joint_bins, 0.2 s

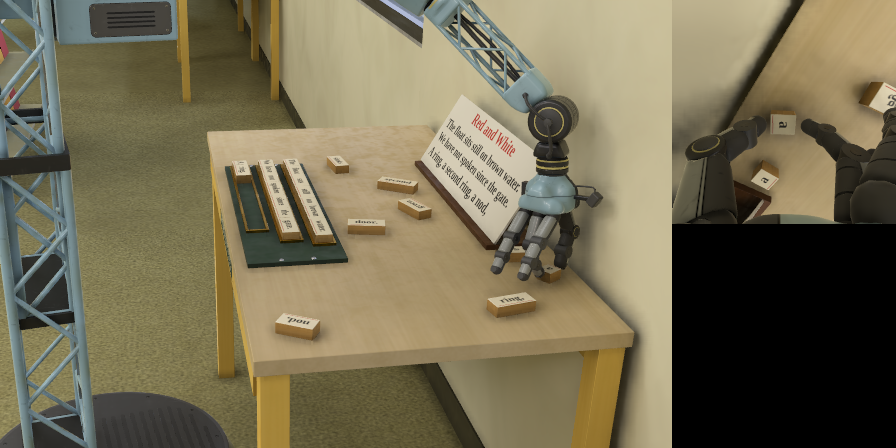R joints 7 91 -40 54 49 45 113, 820 -393 35, 1 -14 -99, -93 -38 5, 46, tips 0 -36 175, 30 124 157, 0 34 178, -30 124 157. Torso joints 784. Base. Camera -131 -1734 754, 33 87 -38, 94 -35 2

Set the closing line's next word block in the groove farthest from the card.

129 129 129 128 129 125 127 78 128 128 128 128 128 128 128 128 128 128 128 128 128 128 128 128
